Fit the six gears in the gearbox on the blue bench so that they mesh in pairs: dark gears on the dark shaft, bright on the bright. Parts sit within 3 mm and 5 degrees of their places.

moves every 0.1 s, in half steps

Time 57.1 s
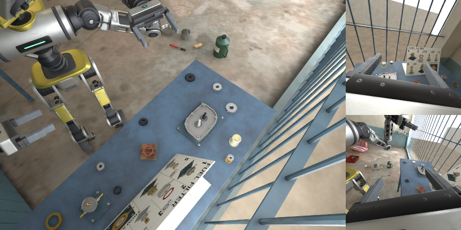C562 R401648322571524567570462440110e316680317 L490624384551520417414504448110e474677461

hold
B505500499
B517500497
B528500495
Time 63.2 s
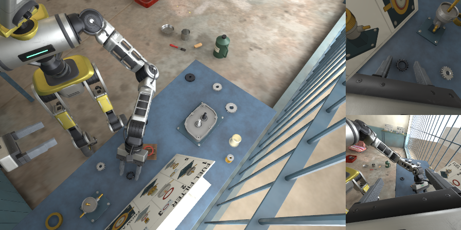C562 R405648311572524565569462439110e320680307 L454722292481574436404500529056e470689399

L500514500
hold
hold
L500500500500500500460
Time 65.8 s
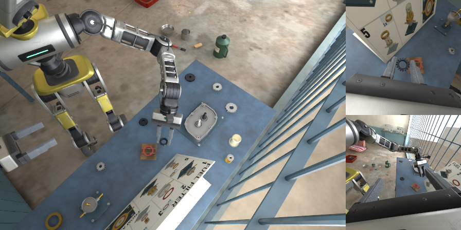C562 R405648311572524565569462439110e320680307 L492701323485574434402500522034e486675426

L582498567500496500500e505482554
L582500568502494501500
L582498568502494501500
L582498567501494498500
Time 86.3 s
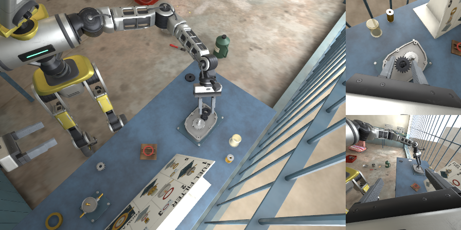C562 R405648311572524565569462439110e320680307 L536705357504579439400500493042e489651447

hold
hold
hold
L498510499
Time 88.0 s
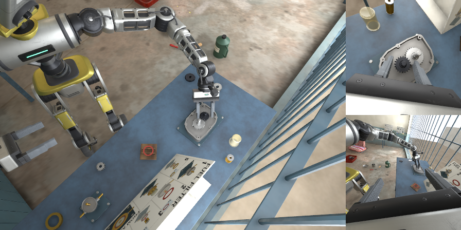C562 R405648311572524565569462439110e320680307 L536714357505579438400500493052e489653445

L500500500
L500488500
L500466500
L504442507500498500520
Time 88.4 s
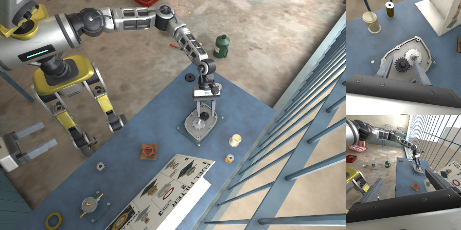C562 R405648311572524565569462439110e320680307 L536711357505579438400500493052e489652446

L508426521500492500500
L520440544498482499500
L532478566496472499500
L538508580496466499500
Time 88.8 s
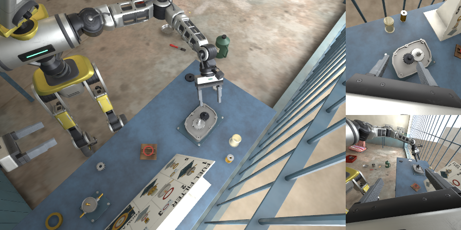C562 R405648311572524566569462439110e320680307 L541700369516578439403501476072e487645454

L539516585498464499500
L539514585498464499500
L541514585496464499500
L541516585496464499500
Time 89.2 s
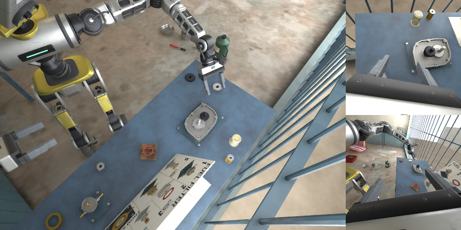C562 R405648311572524565569462439110e320680307 L550703388533576444413500450072e482637463

L539516587496464499500
L538518582499466498500
L534524575499468498500
L525532556498478499500
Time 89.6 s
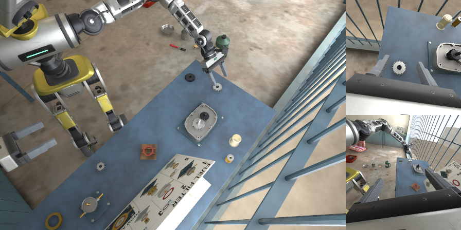C562 R405648311572524565569462439110e320680307 L558708405547574452429500430072e480633466

L512538529500490500500
L504530507501496498500
L501514502
hold
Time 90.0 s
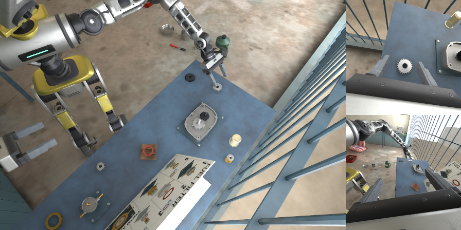C562 R405648311572524565569462439110e320680307 L559713408549574454431500428072e480635466

hold
hold
L495514490
L489528482
L492534485
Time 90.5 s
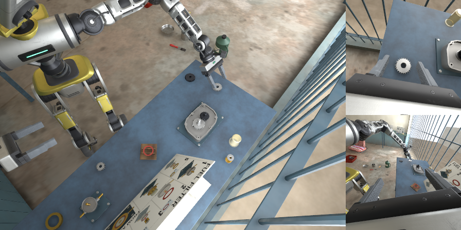C562 R405648311572524565569462439110e320680307 L558716406548574454431500428072e481636464

L498534493
L499530498
L500524500
L500514500
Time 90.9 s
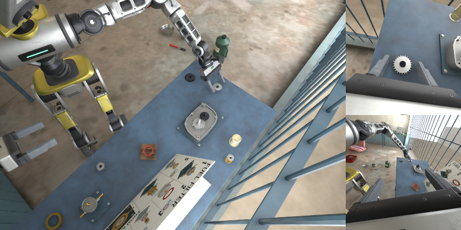C562 R405648311572524565569462439110e320680307 L558723405549574454431500428072e483639462

hold
hold
L500498500500502500460
L500498500500502500460
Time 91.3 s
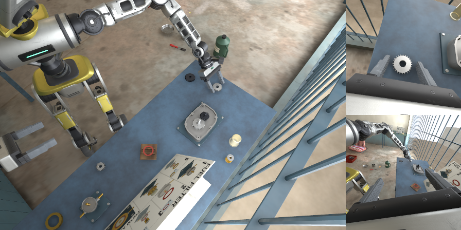C562 R405648311572524565569462439110e320680307 L558723405548574453430500428054e483639462

L500500500500500500460
L500500500500498500490
L500500500500500500490
L500500500500500500490
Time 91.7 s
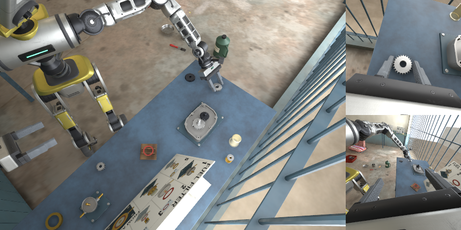C562 R405648311572524565569462439110e320680307 L558723405548574454431500428050e483639462

hold
hold
hold
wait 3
L500476500
